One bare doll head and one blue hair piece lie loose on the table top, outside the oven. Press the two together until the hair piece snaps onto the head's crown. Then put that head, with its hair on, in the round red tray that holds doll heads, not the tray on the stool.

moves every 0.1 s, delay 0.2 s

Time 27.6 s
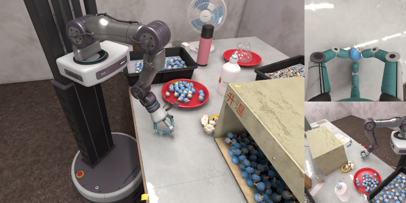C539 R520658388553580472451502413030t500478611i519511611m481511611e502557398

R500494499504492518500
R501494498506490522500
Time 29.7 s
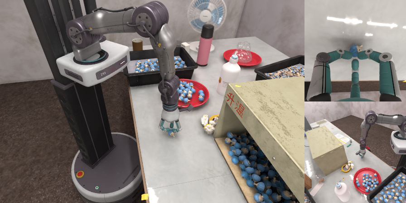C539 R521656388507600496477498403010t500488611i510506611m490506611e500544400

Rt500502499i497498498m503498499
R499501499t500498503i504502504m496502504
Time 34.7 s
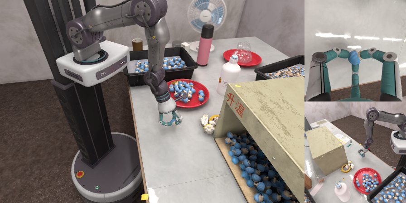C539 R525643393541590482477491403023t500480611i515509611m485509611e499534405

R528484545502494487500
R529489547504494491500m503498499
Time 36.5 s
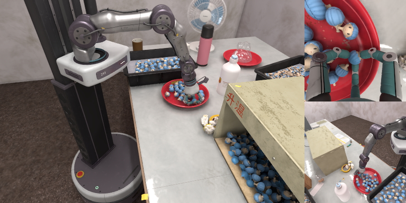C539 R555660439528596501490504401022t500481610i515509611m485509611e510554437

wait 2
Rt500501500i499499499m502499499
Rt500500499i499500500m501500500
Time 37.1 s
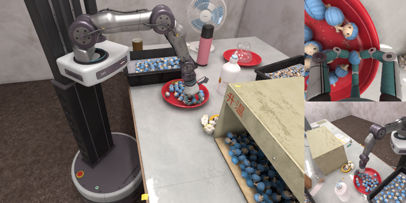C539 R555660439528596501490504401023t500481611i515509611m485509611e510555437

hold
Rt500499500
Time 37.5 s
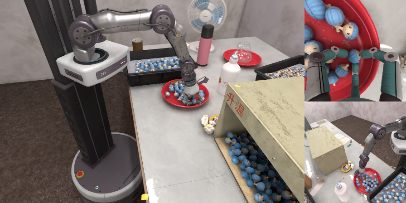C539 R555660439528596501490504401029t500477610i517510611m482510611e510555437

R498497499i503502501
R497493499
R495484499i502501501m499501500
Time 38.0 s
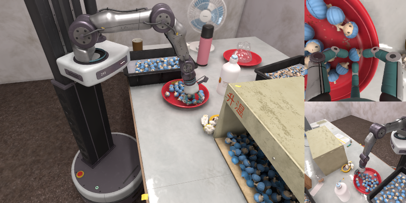C539 R554657439528596501490504401031t500478610i520512611m482511611e510551437

R486460498501500492500
R486458498501500488500t500491502i509505504m490506504
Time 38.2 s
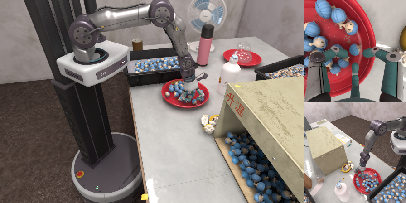C539 R553650439530595501490505401032t500478610i520512611m481511611e508544437

R487462498501500486500t500489504i510506505m489506504
R490470499501500488500i508505503
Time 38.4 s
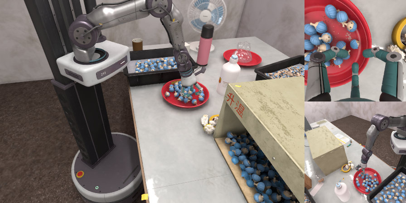C539 R550642439538593502490506401036t500476611i522512612m479512612e505535437

R493480499500500491500
R496489498500500495500t500498500
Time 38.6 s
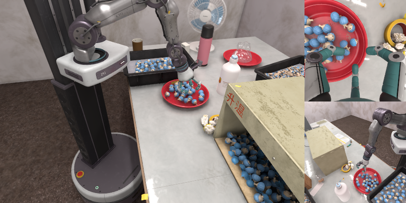C539 R548635439546589502491508401052t500468614i528516615m472516615e502530437

hold
hold
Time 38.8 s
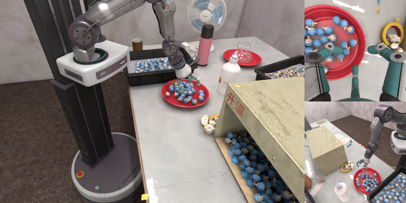C539 R548632439550587503491508401054t500467614i530517615m470517615e501528437

Rt500499501
hold
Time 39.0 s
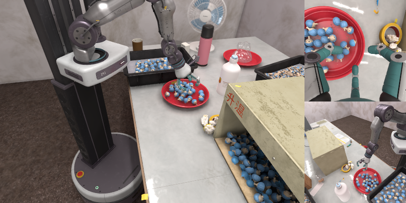C539 R548632438550587503491508401055t500466614i530517615m470517615e501527436

hold
hold
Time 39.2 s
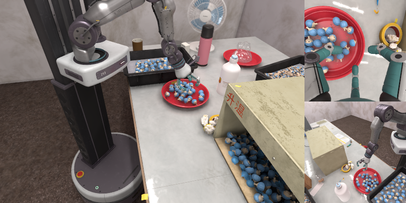C539 R548632438550587503491508401055t500466615i530517615m470517615e501527436

hold
hold
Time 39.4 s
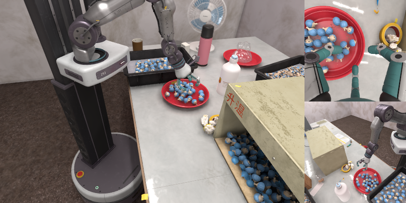C539 R548632438550587503491508401055t500465615i530517615m470517615e501527436

hold
hold
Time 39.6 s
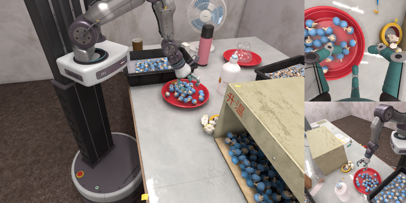C539 R548632438550587503491508401055t500465615i530517615m470517615e501527436

done
